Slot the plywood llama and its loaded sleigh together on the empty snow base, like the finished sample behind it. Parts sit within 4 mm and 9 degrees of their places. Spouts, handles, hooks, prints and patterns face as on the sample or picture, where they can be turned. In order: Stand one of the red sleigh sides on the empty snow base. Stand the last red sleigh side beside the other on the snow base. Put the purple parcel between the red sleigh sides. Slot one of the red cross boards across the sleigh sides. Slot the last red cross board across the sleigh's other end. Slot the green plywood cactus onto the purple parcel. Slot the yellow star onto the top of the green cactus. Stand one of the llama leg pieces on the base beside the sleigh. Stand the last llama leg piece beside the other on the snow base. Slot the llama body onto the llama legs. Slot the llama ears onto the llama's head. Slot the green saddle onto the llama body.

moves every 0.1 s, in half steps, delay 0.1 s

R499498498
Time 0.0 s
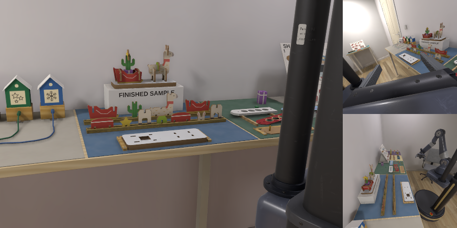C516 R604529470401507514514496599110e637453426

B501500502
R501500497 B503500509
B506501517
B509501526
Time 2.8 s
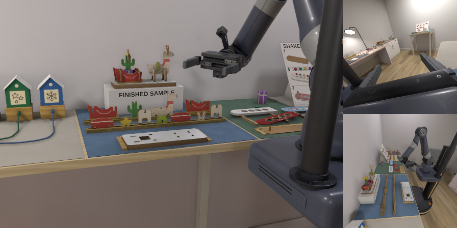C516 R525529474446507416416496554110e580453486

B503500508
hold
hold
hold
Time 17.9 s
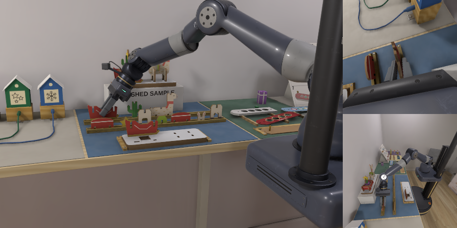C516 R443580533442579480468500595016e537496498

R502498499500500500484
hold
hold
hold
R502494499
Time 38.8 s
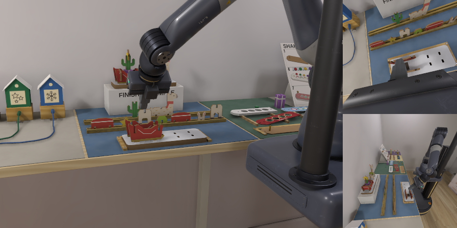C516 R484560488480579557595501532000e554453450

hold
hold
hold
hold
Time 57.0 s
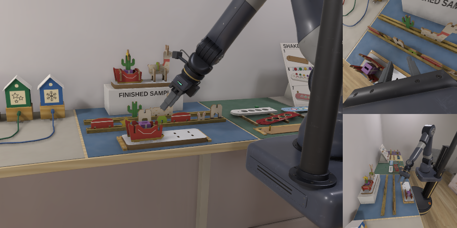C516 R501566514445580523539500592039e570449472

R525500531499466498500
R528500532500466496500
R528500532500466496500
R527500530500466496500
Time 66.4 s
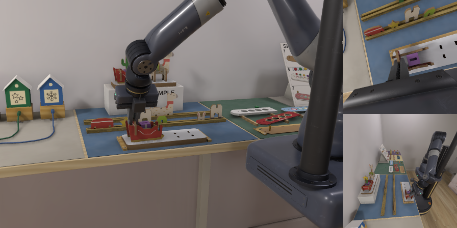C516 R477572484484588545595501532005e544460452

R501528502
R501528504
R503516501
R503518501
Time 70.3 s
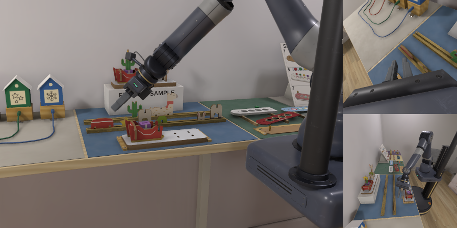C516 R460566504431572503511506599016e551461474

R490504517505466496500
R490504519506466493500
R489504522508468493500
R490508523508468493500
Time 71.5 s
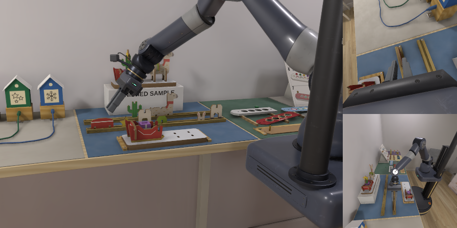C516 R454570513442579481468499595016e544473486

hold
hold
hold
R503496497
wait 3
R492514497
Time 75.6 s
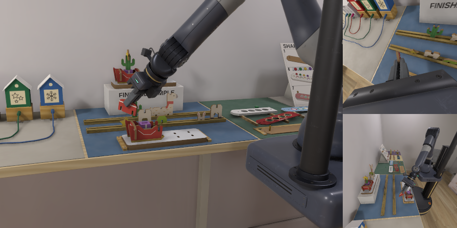C516 R472562500441572536560510579005e556453462

R541494484498534494500
R541494484499534492500
R543494483499534492500
R545496482497534493500
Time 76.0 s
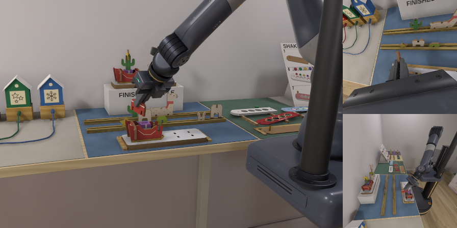C516 R481561497456575549580507560005e558451456

R548498479496534491500
R548502479496530491500
R543506478496524491500
R527512487497514493500
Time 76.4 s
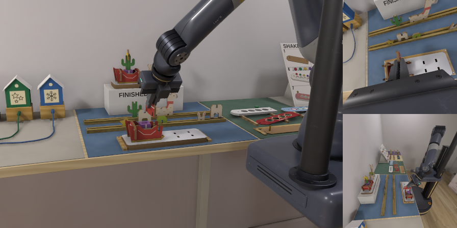C516 R491561492474579556592503538005e559450452

R509514496
R503512501
hold
R502502499
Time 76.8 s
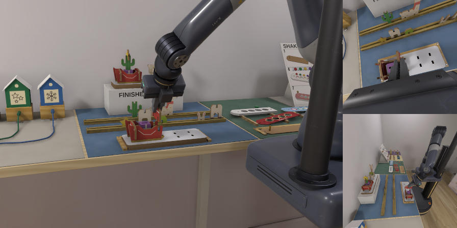C516 R494564491481580556595500532005e558451451

hold
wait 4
R501500502
hold
hold
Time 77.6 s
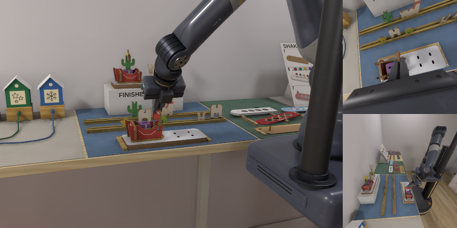C516 R494564491480580556595500532005e557451451

R503498501
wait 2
R502506499499500503500
R502510499
R502508499500500500500
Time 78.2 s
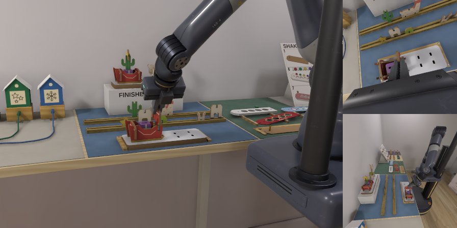C516 R494565491480580556595501532005e557451451

hold
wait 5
R503500501
R503502501500498500500
R502506499
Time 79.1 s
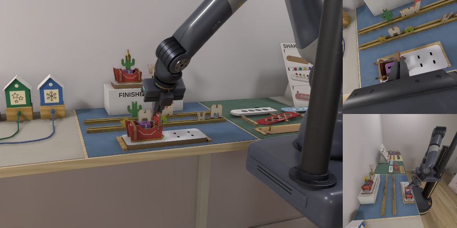C516 R494566491480580556595501533005e556452451

R502508499
R502514499
R502520499
R502522499
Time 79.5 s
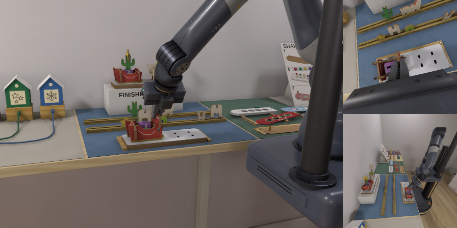C516 R494569491479580556594501533005e555452452

R503526501
R501528502
R503526501
R501526502
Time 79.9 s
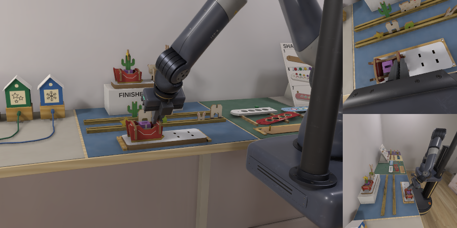C516 R494573490480580557594501533005e551455452

R500522506
R500516504498502501500
R500520504
hold
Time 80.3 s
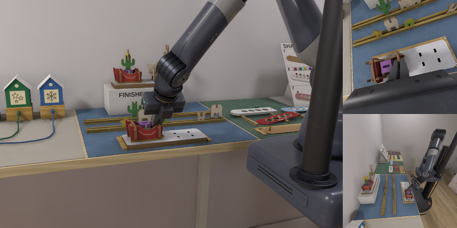C516 R494575491479580556594501533005e549456452

hold
R501510502
R501502502
R501500502
hold
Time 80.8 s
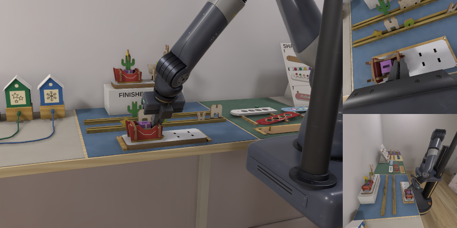C516 R494575491480580556595501533005e550456452

R501500502500500500500
hold
R501500502500500500511
hold
hold
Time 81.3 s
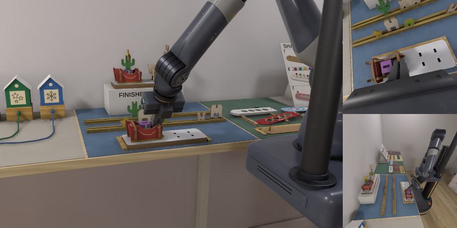C516 R494575491480580556595501533006e550456452

hold
R502496499
R502476499
R501458504501498502500
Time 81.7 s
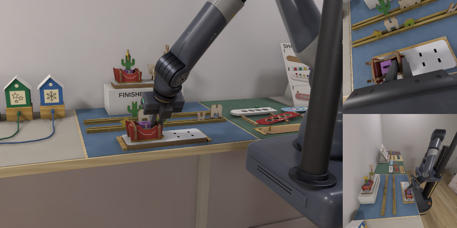C516 R494575491480580556595501533016e550456452

R498458516500490506500
R491470532499480509500
R486480545500474511500
R483488550502468510500
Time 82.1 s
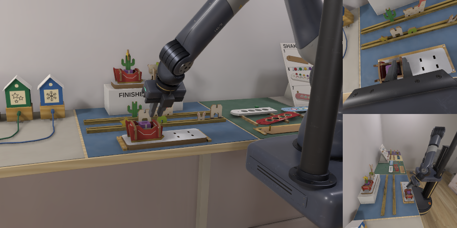C516 R493567494473580554592504540016e557452454

R483494550501466508500
R485496549499466507500
R486498545498466505500
R488498541500464504500
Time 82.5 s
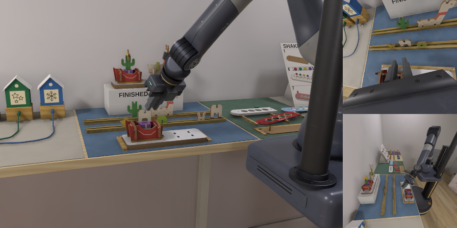C516 R488565505455577545578510561016e560451462

R490498539500464504500
R490498539500466504500
R489498537500466504500
R490498534501466504500
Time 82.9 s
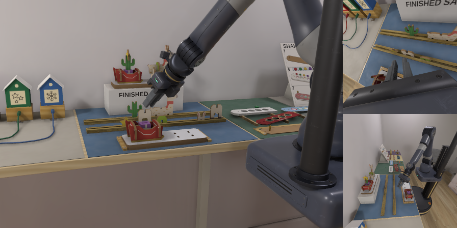C516 R485565514442576531559512580016e561453471

R491496536501466502500
R490498534501464502500
R492498533503464501500
R494500533504466500500
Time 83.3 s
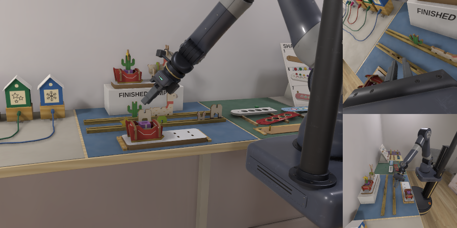C516 R482565522435575515535512593016e562456480

R496500532504466500500
R494498533504466499500
R494500535506466498500
R494502535506466498500
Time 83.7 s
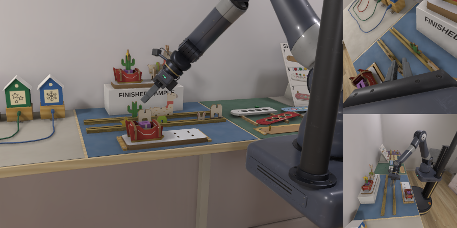C516 R480566529434575499509509599016e561461488

R495502536507466497500
R493502537509468496500
R493504537509470496500
R495506536509472494500
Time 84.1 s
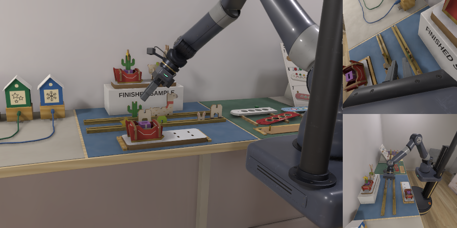C516 R479566538438577487483503599016e559468496

R497508529507480495500
R497506519504490499500
R499504507
R499500503
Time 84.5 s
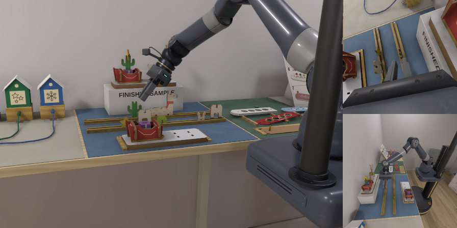C516 R477568544443580481468499595016e557475501

hold
hold
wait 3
R503496497
hold
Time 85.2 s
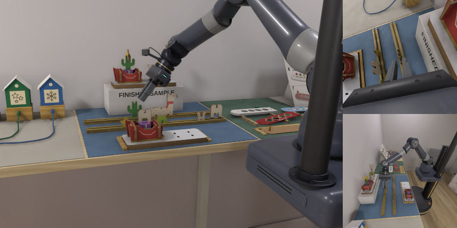C516 R477569545442580482468499595016e556476502

hold
hold
R492514497500498500500
R481530495499498498500
R478536494
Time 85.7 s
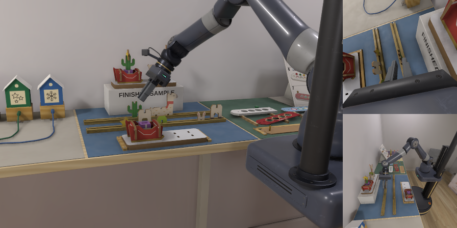C516 R476570544443580481468499595016e556477502

R480530493
R484524491
R489518494
R495508498
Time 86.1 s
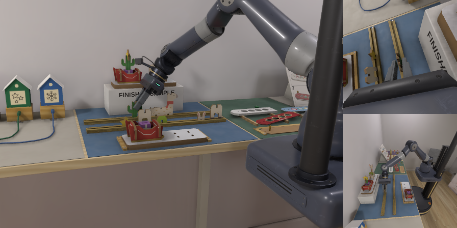C516 R471577543444580481467500594016e551482503

hold
hold
hold
R504496499500500500484
hold
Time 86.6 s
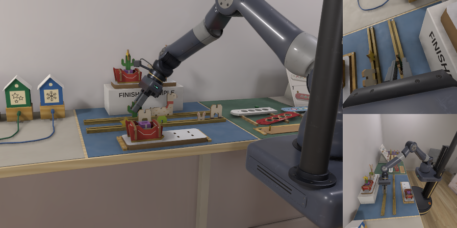C516 R470579543443580481467500595016e551483503

hold
hold
R502486499
R502464499
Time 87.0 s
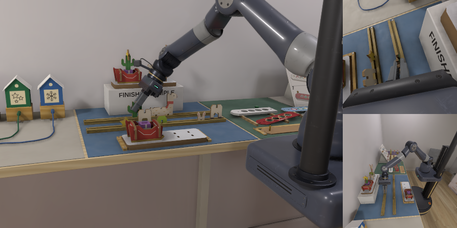C516 R470578543444580481467500595006e551483503

R505446491
R509440479
R512444459
R516452438
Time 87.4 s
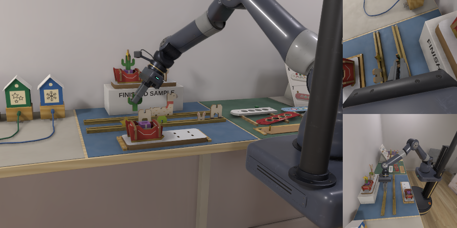C516 R471569541443580481467500595005e553477500

R519462419
R524472409
R524480404
R526486403
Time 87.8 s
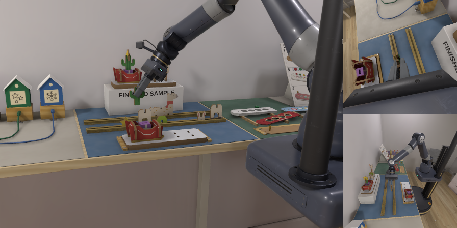C516 R475560524443580481468499595005e558464489

R524488404
R524488404499500498500
R523492413
R521496423
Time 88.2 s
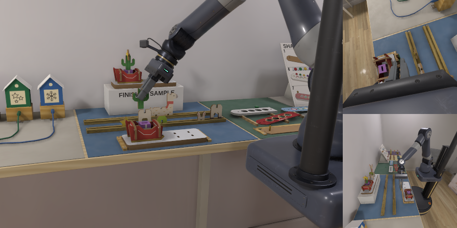C516 R480558503444580481468500595005e563454476

R517500435
R514506449
R510512466
R505514485
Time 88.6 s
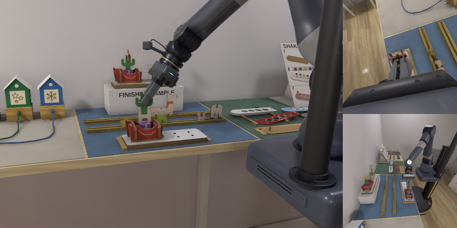C516 R483559488444581481468500595005e566450469

R503512497
R503508501
hold
R503502501
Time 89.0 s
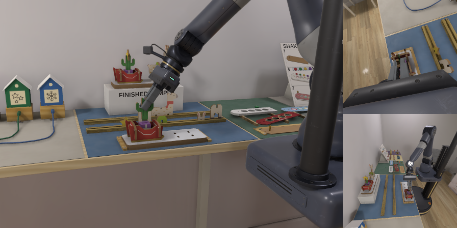C516 R484561487444581481468500595005e564451469

hold
hold
R502498499
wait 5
R503500501
hold
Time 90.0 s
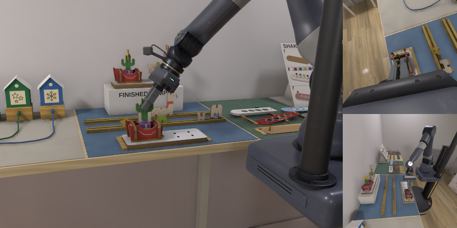C516 R484562487444581481468500595005e564451469

R503498501
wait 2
R502502499498498501500
R504506499
R504506499
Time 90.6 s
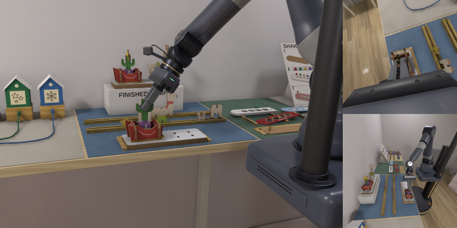C516 R484562487444580480467501594005e564451470

hold
R502498499
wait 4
R502500499
R502502499
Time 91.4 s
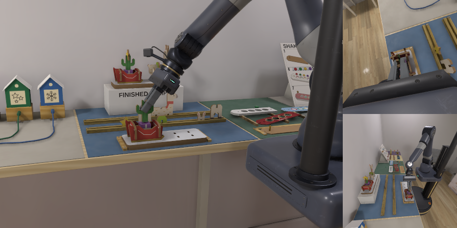C516 R484563487444580480467501594005e563451470

R502506499
R502508499
R502510499
R504514499
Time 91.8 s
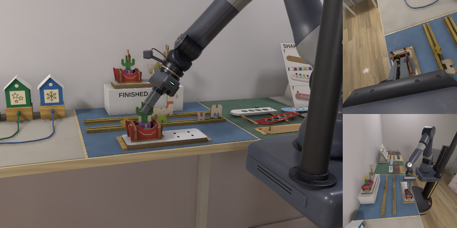C516 R484564487444580480467501594005e562452471

R502516499
R502516499
R502518499500500500500
R499518498
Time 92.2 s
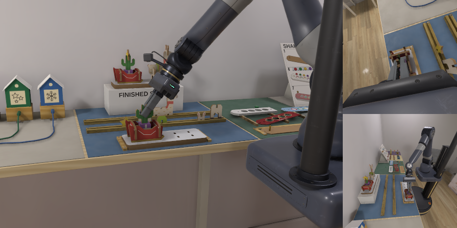C516 R484566487444580480467501594005e561453471

R499518498
R499516498
R502508499
R502500499
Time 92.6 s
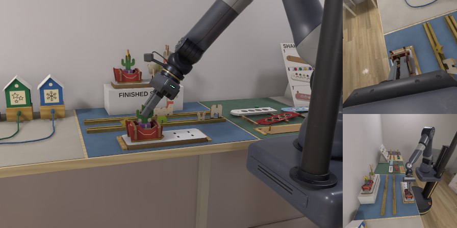C516 R484566487443580480467500594005e561453472

hold
R502500499
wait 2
R502500499500500500511
hold
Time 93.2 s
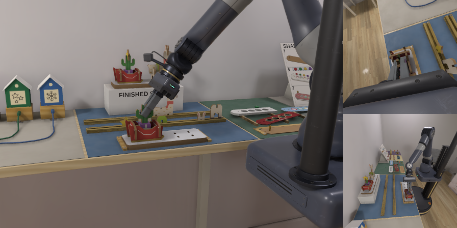C516 R484566487444580480467501594005e561453471

hold
hold
R510488503
R522470506
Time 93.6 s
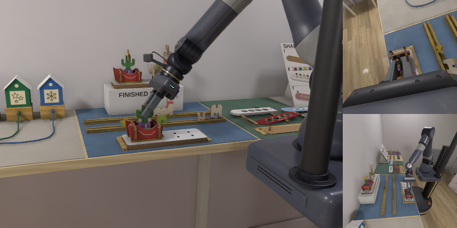C516 R484567486444580480467501594016e561453471

R532456509
R535452512
R527460519
R511478528
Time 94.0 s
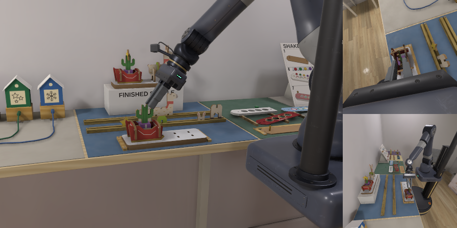C516 R489558488444580480467501594016e569448469

R495496541
R479512556
R467524569502502499500
R460532572
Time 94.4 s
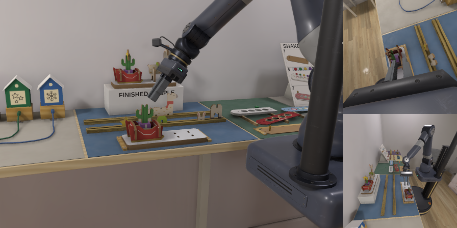C516 R488557497444580480467501594016e568450473

R460534568502500499500
R464532560
R469528551
R475526540502502499500
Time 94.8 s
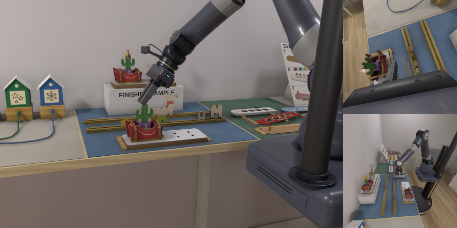C516 R479564512445581480467500594016e559460483

R483520526
R489514515
R497510508
R499504503
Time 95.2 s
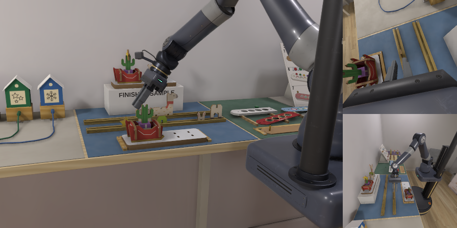C516 R474569519445581481468500595016e555466488

hold
hold
hold
hold
R491514499
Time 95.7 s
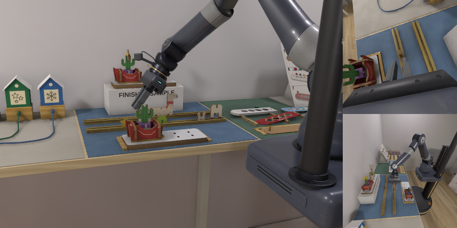C516 R474570519445581482468500595016e554466489

R480530497
R476536494
R478532494
R483526494
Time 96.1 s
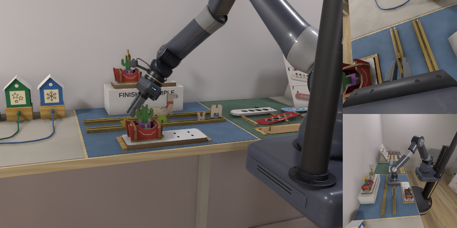C516 R469576519445581481468500595016e550471490

R489518494
R497508497
hold
R502498499
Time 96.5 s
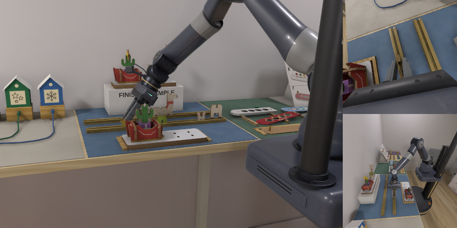C516 R467580518445581481468500595016e547474491

hold
hold
hold
R502498499500498500483
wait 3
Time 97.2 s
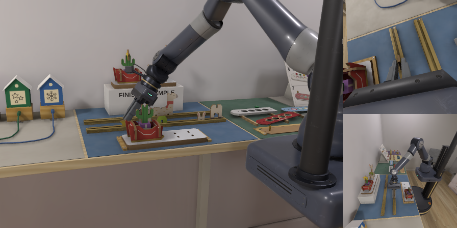C516 R467580518445581481467500594007e547474491

hold
hold
R502486499501502502500
R502466499
R504454494500510504500
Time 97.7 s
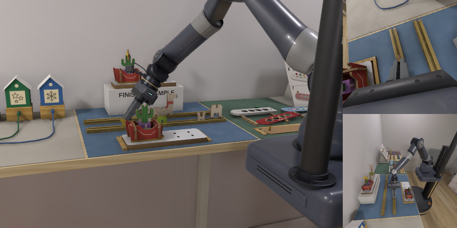C516 R467578518444581482468499595005e548474491

R507458486497524510500
R509462479498532512500
R511468478499534509500
R511472478499534509500
